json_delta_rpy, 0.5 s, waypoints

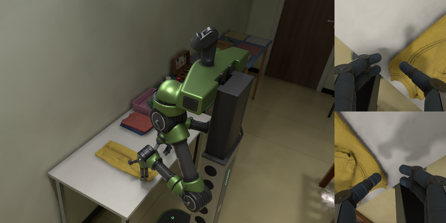R 255 -81 76, 1 3 -100, -53 -85 -3, 31, tips 0 -24 145, 12 24 146, -12 23 147. L 254 129 70, 3 -2 -100, 69 -72 3, 31, tips 0 25 146, 12 -23 147, -12 -23 146. Base. Camera -407 1178 1328, 38 -74 -55, -86 -50 8

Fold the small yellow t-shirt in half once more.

{"right": {"position": {"x": -20.1, "y": 46.0, "z": -42.9}, "rotation": {"roll": 0.4, "pitch": -0.3, "yaw": 0.5}, "thumb": {"thumb_x": 0.0, "thumb_y": -0.1, "thumb_z": 0.0}, "index": {"index_x": 0.0, "index_y": -0.3, "index_z": -0.1}, "middle": {"middle_x": 0.0, "middle_y": 0.1, "middle_z": -0.1}}, "left": {"position": {"x": -4.2, "y": -27.2, "z": -37.8}, "rotation": {"roll": -0.5, "pitch": -0.1, "yaw": 1.0}, "thumb": {"thumb_x": 0.0, "thumb_y": 0.1, "thumb_z": 0.0}, "index": {"index_x": 0.0, "index_y": -0.6, "index_z": -0.1}, "middle": {"middle_x": 0.0, "middle_y": -0.1, "middle_z": -0.1}}, "base": {"forward": -0.4, "left": -0.1, "turn_left": 0.0}}
